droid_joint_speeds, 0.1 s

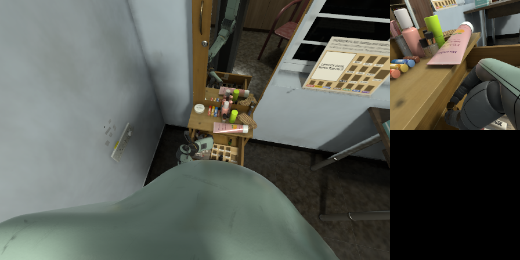R joints -26 1 72 -64 -56 152, 606 70 79, 74 13 -66, 19 -98 2, 3, tips 19 40 148, 21 71 150, 8 53 76, -14 51 68. Torso joints 591. Base. Camera 95 17 1005, 50 13 -86, 25 -97 0

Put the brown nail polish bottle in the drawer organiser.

[-0.12, -0.31, 0.98, 0.40, -0.44, -0.73, 1.00, 0.000, 0.000, 0.000, 0.000, 0.000, 0.000, 0.000, 0.000, 0.000, 0.000, 0.000, 0.000, 0.000, 0.000, 0.000, 0.00]
